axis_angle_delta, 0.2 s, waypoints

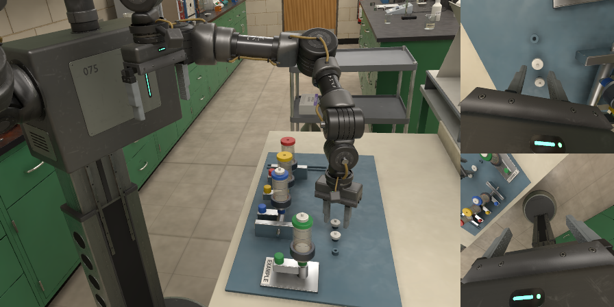R 315 -33 494, 0 0 -100, 0 -100 0, 110. L 540 303 77, -1 0 -100, -100 -9 1, 42. Camera 873 -485 738, -58 67 -46, 78 62 -9

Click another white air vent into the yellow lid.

right position: 0.0 0.0 0.0; rotation: 0.20 0.24 0.95 0.1
left position: 0.0 -0.1 -0.6; rotation: 0.07 -0.99 -0.14 0.3
